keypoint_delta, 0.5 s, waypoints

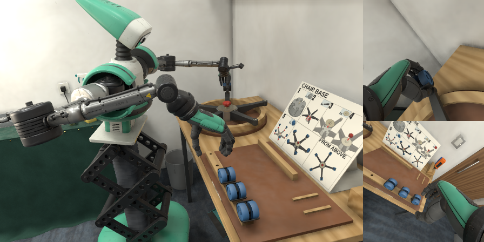R 46 373 613, -1 100 0, 98 1 18, 49, tips 15 15 124, 21 79 125, 4 79 125, -13 80 122, -28 81 109. L 252 525 1608, 5 99 10, -18 10 -98, 43, tips 15 -20 124, 21 -78 125, 4 -78 125, -13 -79 122, -28 -74 109. Base. Camera 637, -4 41 91, 100 9 0

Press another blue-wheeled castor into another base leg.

R499500499497501500505501502t500500500r500500500l500500500 L500503501500500492501501501t500501500i500499500m500499500r500499500l500498500 B500500500
